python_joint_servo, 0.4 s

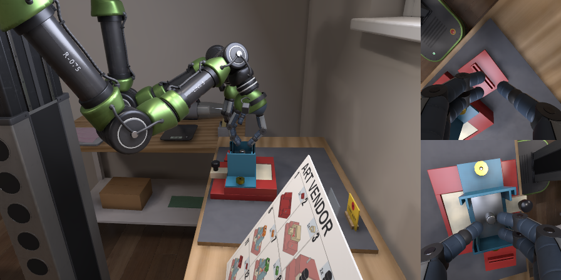R joints -45 20 95 -26 -96 -139, 465 106 154, -16 -7 -99, -98 9 15, 18, tips 0 -19 145, 12 16 145, -12 16 145. L joints 8 -8 127 -21 -84 -150, 434 311 141, 0 -1 -100, 74 67 -1, 16, tips 0 17 145, 12 -16 147, -12 -16 147. Torso joints 730. Base. Camera 481 -717 506, -13 91 -39, 99 12 -5
right.servo_j([-0.782, 0.355, 1.658, -0.456, -1.674, -2.429])
right.gripper.move(0.018)
right.move_thumb(0.000, -0.019, 0.145)
right.move_index(0.012, 0.016, 0.145)
right.move_middle(-0.012, 0.016, 0.145)
left.servo_j([0.142, -0.141, 2.209, -0.364, -1.470, -2.627])
left.gripper.move(0.016)
left.move_thumb(0.000, 0.017, 0.145)
left.move_index(0.012, -0.016, 0.147)
left.move_middle(-0.012, -0.016, 0.147)
torso.move(0.730)
base.move(0.000, 0.000, 0.000)

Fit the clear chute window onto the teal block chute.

right.servo_j([-0.648, 0.152, 1.946, -0.504, -1.721, -2.396])
right.gripper.move(0.009)
right.move_thumb(0.000, -0.010, 0.143)
right.move_index(0.012, 0.011, 0.144)
right.move_middle(-0.012, 0.011, 0.144)
left.servo_j([-0.141, 0.041, 2.034, -0.387, -1.516, -2.571])
left.gripper.move(0.015)
left.move_thumb(0.000, 0.017, 0.146)
